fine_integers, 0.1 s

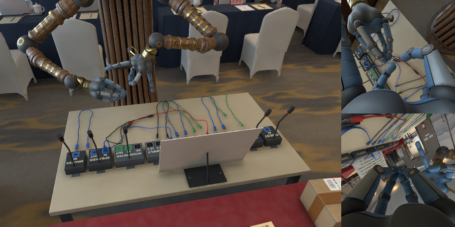R 521 -82 190, 30 93 -21, -14 26 96, 6, tips 0 -14 180, 10 -1 181, 0 11 182, -11 -1 182. L 467 -34 227, 0 -57 -82, -100 -1 0, 24, tips 0 22 163, 146 0 158, 0 -21 163, -145 0 158. Base. Camera 1773 -47 965, -79 15 -60, 19 98 0
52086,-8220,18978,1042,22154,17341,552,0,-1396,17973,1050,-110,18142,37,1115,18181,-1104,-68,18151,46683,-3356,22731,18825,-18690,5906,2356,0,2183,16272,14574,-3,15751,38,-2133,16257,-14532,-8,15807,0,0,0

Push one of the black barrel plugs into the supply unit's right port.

52057,-8256,18980,986,22160,17334,0,0,-832,17846,801,19,17860,29,784,17902,-811,15,17889,46699,-3364,22699,18824,-18692,5908,2386,0,2226,16260,14523,-3,15815,54,-2114,16242,-14566,-9,15776,0,-3,-2
